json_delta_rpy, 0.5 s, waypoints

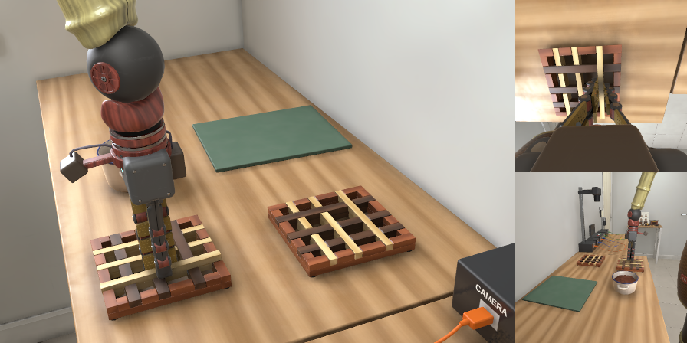R 377 -322 45, 4 5 -100, -22 -97 -6, 10. Base. Camera 146 -952 524, 46 75 -47, 84 -55 -5

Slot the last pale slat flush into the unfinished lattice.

{"arm": {"position": {"x": 1.8, "y": 0.0, "z": -3.1}, "rotation": {"roll": 0.4, "pitch": 1.6, "yaw": 0.0}, "grip": 0.05}, "base": {"forward": 0.7, "left": 0.3, "turn_left": 0.0}}
